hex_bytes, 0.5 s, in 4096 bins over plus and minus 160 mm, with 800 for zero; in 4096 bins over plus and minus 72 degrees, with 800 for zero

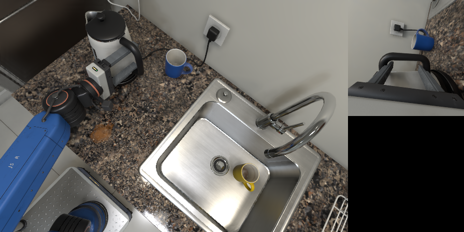R -79 571 393, 62 14 77, -7 99 -13, 88. Camera 1619, 10 95 30, 99 -11 0

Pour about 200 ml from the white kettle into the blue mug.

7FB71E7DC7F87FE8042B6
